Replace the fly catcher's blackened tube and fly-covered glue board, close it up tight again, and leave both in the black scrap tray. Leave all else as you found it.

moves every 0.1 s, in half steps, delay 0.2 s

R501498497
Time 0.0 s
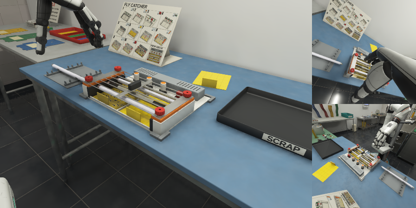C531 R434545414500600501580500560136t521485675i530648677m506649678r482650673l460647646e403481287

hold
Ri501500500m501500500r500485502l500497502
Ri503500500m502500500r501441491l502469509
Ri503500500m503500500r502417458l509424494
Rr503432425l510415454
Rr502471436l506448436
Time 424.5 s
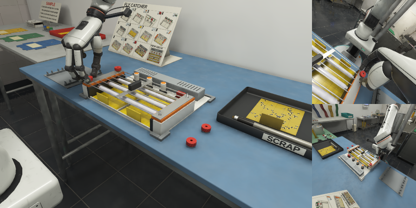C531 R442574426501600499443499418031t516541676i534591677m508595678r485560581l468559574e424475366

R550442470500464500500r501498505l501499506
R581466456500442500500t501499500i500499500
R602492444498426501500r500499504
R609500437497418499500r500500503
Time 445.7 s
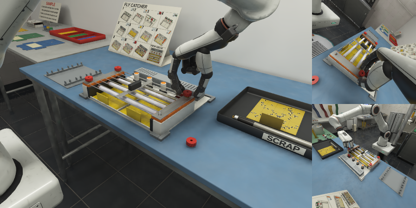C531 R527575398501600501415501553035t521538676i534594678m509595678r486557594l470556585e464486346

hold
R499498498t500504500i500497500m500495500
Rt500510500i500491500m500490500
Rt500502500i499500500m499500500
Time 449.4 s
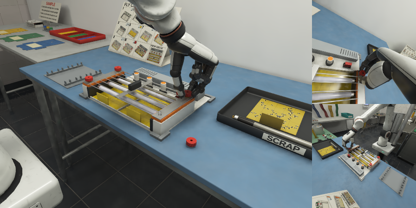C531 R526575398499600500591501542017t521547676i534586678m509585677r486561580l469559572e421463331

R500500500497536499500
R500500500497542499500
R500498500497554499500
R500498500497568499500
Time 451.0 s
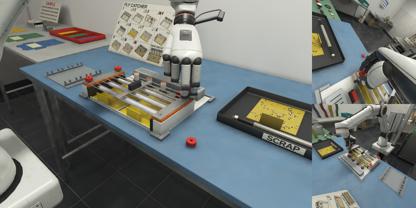C531 R526575399501600500483500401017t520547676i534586678m509585677r486561580l469559572e451484363

R503500496501596502500
R501498497503592501500
R500498496503578501500
R500498496503552501500
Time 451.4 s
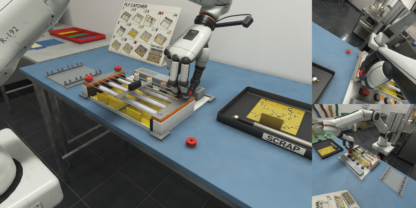C531 R526575399501600499421500438017t521547676i534586678m508585677r486561580l469559572e464496365

R501498497503530501500
R499498498503514501500
hold
hold
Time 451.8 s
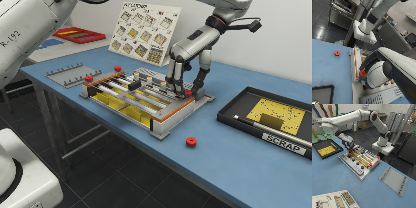C531 R527575399501600499405500470017t522547676i534586678m508585677r486561580l469559572e469498360

Rt501510497i499495498m500496498
R499498498500498500500t500504499i500498499m500498499
Rt500499500i500501500m500501500
R499498498502498499500t500499500i500501500m500501500
R498496496502484499500t500498500i500502500m500502500
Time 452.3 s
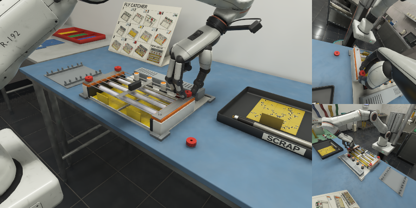C531 R527575399500600500405500470018t521547676i534587677m508585677r486561580l469559572e469498360

R499496498500462500500t500498500i500502500m500502500
R497494499500436500500t500495500i500505500m500506500r500499501l500499501
R497494499500414500500t500495500i500505500m500508500r500496504l501498505
R497492499497404499500m500507500r500497509l500498504
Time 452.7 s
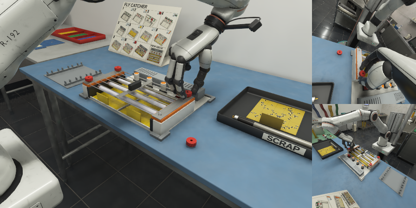C531 R527575398501600501410501457023t521544676i534589678m508588677r486561580l469559572e468498361

R497494499497402499500t500498500m500503500r500498508l501498508
R497494499497402499500l501499505
R497496499499402498500r500500503l501500504
R497496499499400498500r500500503l501500503
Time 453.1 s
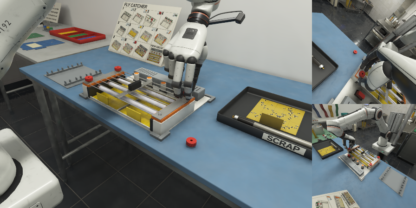C531 R527574398500600501459501409034t521539676i534594678m508596677r486557588l469556578e458490365

R497496499499402498500t500499501r500500503
R497496499500402500500r500500503l500500502
R497498499500400500500i500501500l500500501
R496498500501404497500
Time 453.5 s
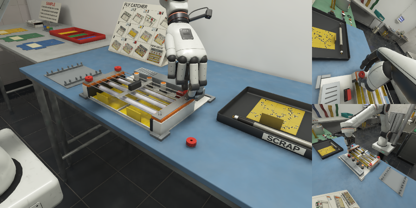C531 R527574398499600501531501405035t521539676i534594678m508596677r486557592l470556583e443477358

R496498500504404498500
R496496497504404500500
R496496497504406498500
R496496497504420498500
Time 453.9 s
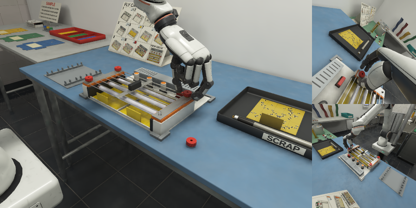C531 R526574399498600499588501452036t521538677i534595678m508596677r486557594l470556584e429467344

R496498497504432500500
R499498498504444500500
R501496497504456498500
R501496497504464500500
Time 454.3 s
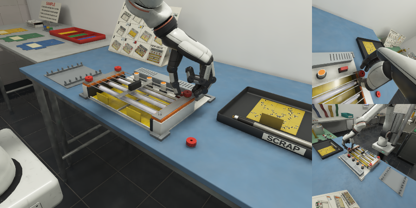C531 R526574399498600498599502513036t521538677i534595678m508596677r486557594l470556584e422464333

R499498498503468501500
R501498497503470501500
R500498500503472501500
R502498499503472501500
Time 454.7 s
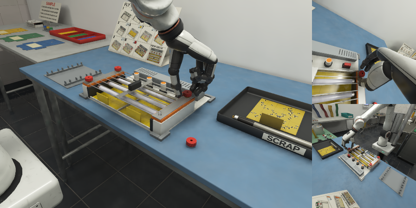C531 R526574398499600498591501542036t521538677i534595678m508596677r486557594l470556584e421463331

R499498498503472501500
R499498498503472501500
R501498497503470501500
R500498500503464501500
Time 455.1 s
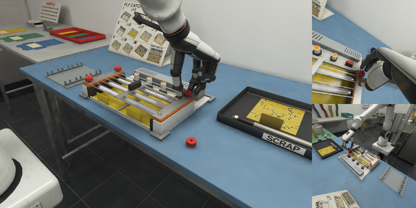C531 R526574398499600498579501561036t521538677i534595678m508596677r486557594l470556584e422463331

R500498500503460501500
R500498500503454501500
R501500497501446502500
R502498499502438504500
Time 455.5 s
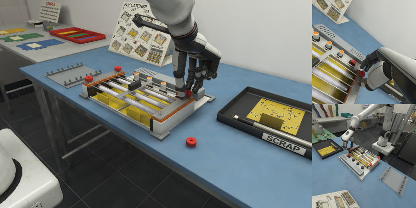C531 R526574398500600499560501580036t521538677i534595678m508596677r486557594l470556584e426464331

R500498500502430504500
R501500497502420504500
R501500497502412504500
R501502497500410504500
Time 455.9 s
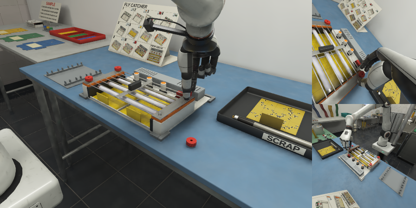C531 R526574398501600499517501599036t521538677i534595678m508596677r486557594l470556584e437467333

R500504500498408505500
R500506500498412505500
R499506498497418504500
R499504498497436504500
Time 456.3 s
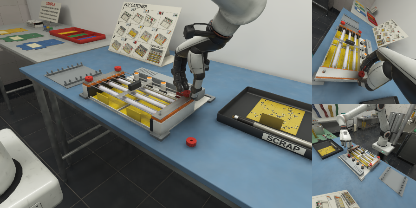C531 R527574398502600500450501587036t521538677i534595678m508596677r486557594l470556584e454477339

R500502500497460504500
R499502498497480504500
R497500499496494502500
hold
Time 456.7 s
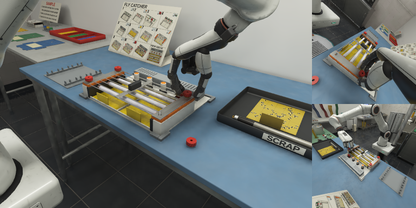C531 R527575398502600501415501553036t521538677i534595678m508596677r486557594l470556584e464486346

hold
Rt500503500i500499501m501499501
Rt500506500i500494501m501493501
Rt500506500i500490500m500489500
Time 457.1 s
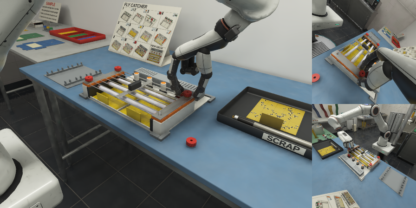C531 R527575398501600500414501551036t521538677i534595678m508596677r486557594l470556584e465487347

Rt500505500i500493500m500494500
Rt500505500i500495500m500495500
Rt501503499i499498499m500499499
Rt501508497i499495498m500496498r500500497l500500498
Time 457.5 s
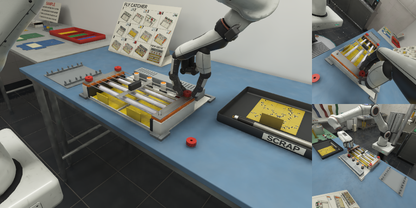C531 R527575398501600500414500551022t521544677i534587678m509586678r486557594l470556584e465487347

Rt501513496i499493497m499494497r500500496l501500496
R499500498500502500500t501514496i499492498r500500496l501501496
R499500498500516500500m500494498r500500496l501501496
R499500498500532500500t502514496r500500496l501501497
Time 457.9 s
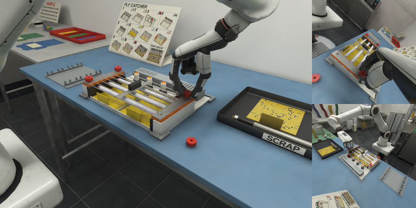C531 R527575398500600500414500551018t521546676i534586678m509585677r486557590l470556581e465487347

R497500499499554498500i498492498r500501496l501501497
R497500499499572498500r500501496l500501497
R496500497501582497500
R496500497503584496500r499501496l500501497
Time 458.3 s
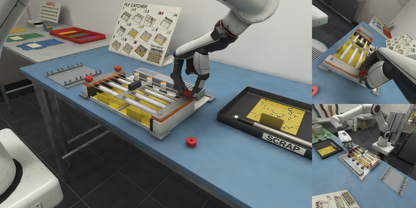C531 R527575398500600498434501575017t520546676i534585678m509584677r486558585l470557577e462483344

R496500497503584496500
R496500497501582497500r499501497l500501497
R496500497500578496500
R495500498500572496500r500502498
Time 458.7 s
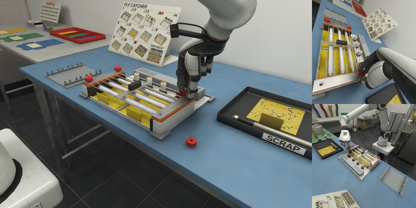C531 R527575398498600499491501600017t520546676i534585678m509584677r486559581l470559574e448473336

R497500499500566496500
R497502499500558496500
R497500499500552496500
R497500499498546496500
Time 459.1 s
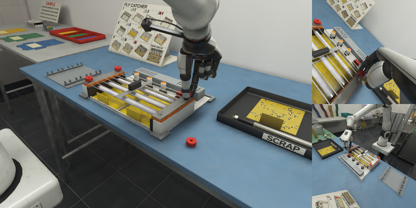C531 R526575398498600500542501591017t520546676i534585678m509584678r486560579l469559572e433466332

R496500500496540497500
R497500499499534498500
R497500499499530498500
R497500499497528499500
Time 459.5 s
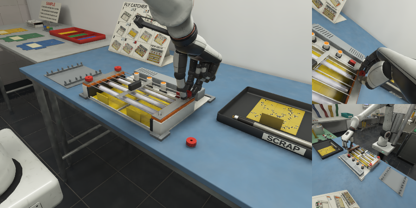C531 R526575398499600500569501572017t520546676i534585678m509584678r486560579l469559572e426464331

R497500499497526499500
R497500499499524498500
R497500499499524498500
R497500499498524501500
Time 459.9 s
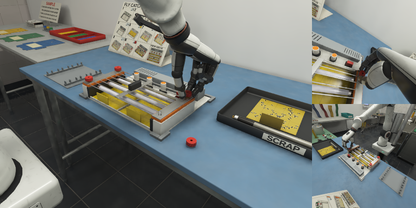C531 R526575398499600500583501556017t520546676i534585678m509584678r486560579l469559572e423463331

R497500499498524501500t504514496r499501500
R497500499497526499500
R497500499497530499500
R497500499500532500500
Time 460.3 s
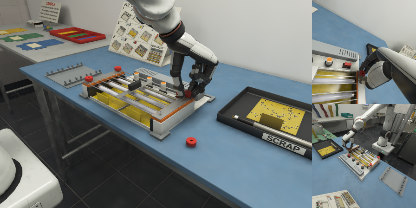C531 R526575398499600500592501539017t521546676i534585678m509584678r486561579l469559572e421463331

R497500499500538500500
R497500499497548499500
R500500500497562499500
R500500500497574499500
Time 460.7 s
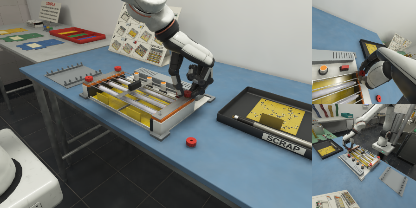C531 R526575398499600501599501513017t522546676i534586678m509584678r485561580l469559572e421463332

R500500500497582499500
R500498500497586499500
R500498500496588502500
R501498502496588502500
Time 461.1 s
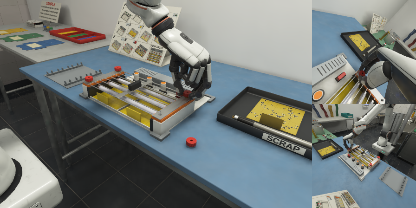C531 R526575398500600502591501458017t522546676i534586678m509584677r485561580l469559572e426465340

R503498501498590501500
R502498499498592501500
R502498499499594503500
R502498499499596503500
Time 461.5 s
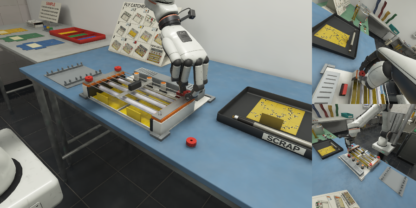C531 R526575399501600501544501410018t521546676i534585678m509584678r485561580l469559572e438473354

R502498499499596503500
R502498499501598502500
R502498499500598500500
R501498497501598502500
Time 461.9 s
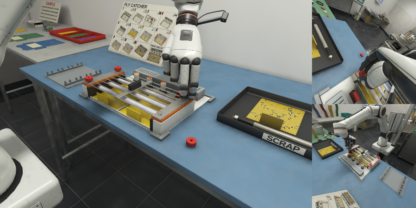C531 R526575399501600500474500404017t521546676i534585678m509584678r485561580l469559572e453486364

R501498497503594501500t502514496i499492497m499495498
R501498497503586501500
R501498497503566501500
R501498497503544501500
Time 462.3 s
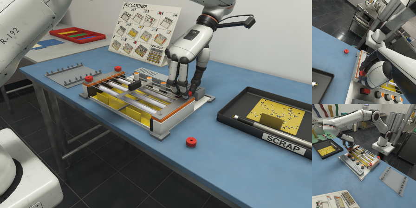C531 R526575399501600499417501445017t521546676i534585678m509584678r485561580l469559572e465497364

R499496498503522501500
hold
hold
Rt502511497i498494498m500496498
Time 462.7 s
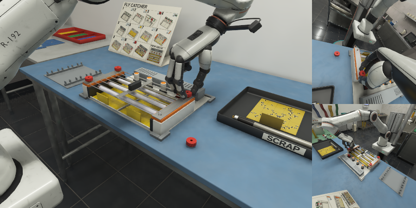C531 R526575398500600499405500470017t520546676i534585678m508584678r485561580l469559572e469498360

R499498498t501504499i499498499m500499499
Rt500499500i500501500m500501500
R499498498500498500500t500499500m500501500
R499496498500482500500t500498500i500501500m500502500
R499496498502464499500t500498500i500502500m500502500
R498494501502438499500t500495500i500506500m500506500r500499501l500499501
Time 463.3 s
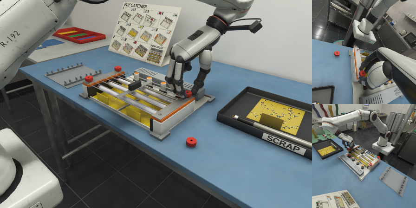C531 R527575398500600500405500469020t520545676i534587678m508586678r485561580l469559572e469498360

R497494499500414500500t501495500i500507500m500509500r500499502l501498505
R496492500497404499500t501496500m501508500r500497509l500498504
R497494499497402499500m501503500r500498506l501498508
R497494499497402499500m500499500
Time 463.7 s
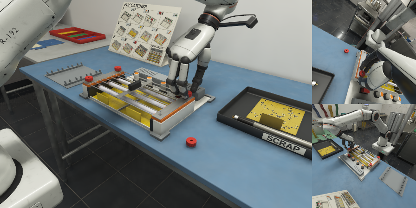C531 R527575399500600502427501431031t520540676i534592678m508593678r485560581l469558574e464496364

R497496499497404499500r500500503l501500504
R497496499499404498500m500499500l501500503
R497498499499404498500r500500503
R496496500502402499500r500500503l501500502
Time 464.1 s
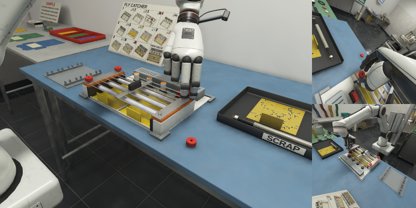C531 R527574398499600501494501400035t521539676i534595678m509595678r486558588l469556581e451484363

R496496500502402499500r500500503
R496496497501402497500l500500501
R496498497502404499500r500499502
R496498497502406499500
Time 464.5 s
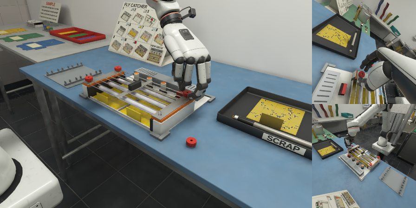C531 R526574399498600500563501422035t521539676i534595678m509595678r486558592l470556584e436472352

R496498497504406498500r500500501
R496498497504420500500
R496498497504430500500
R499498498504444500500
